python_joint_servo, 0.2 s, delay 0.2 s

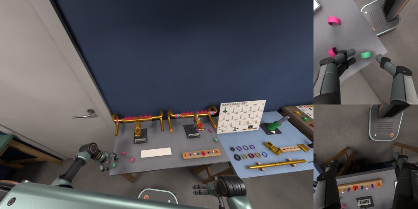R joints -40 14 128 12 -88 -85, 203 -269 944, -2 2 -100, -6 100 2, 126, tips 0 -75 146, 12 74 147, -12 74 147. L joints -15 29 82 51 -75 -36, 294 351 843, -7 -34 -94, -90 42 -9, 47, tips 0 33 145, 12 -32 147, -12 -31 147. Torso joints 932. Base. Head 6 47. Camera 130 10 1693, 68 7 -73, 11 -99 0
right.servo_j([-0.690, 0.249, 2.229, 0.214, -1.537, -1.482])
right.gripper.move(0.126)
right.move_thumb(0.000, -0.075, 0.146)
right.move_index(0.012, 0.074, 0.147)
right.move_middle(-0.012, 0.074, 0.147)
left.servo_j([-0.261, 0.512, 1.437, 0.890, -1.306, -0.635])
left.gripper.move(0.047)
left.move_thumb(0.000, 0.033, 0.145)
left.move_index(0.012, -0.032, 0.147)
left.move_middle(-0.012, -0.031, 0.147)
torso.move(0.932)
base.move(0.000, 0.000, 0.000)
head.move(0.108, 0.822)

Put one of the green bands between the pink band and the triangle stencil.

left.servo_j([-0.228, 0.457, 1.353, 0.843, -1.273, -0.682])
left.move_thumb(0.000, 0.032, 0.145)
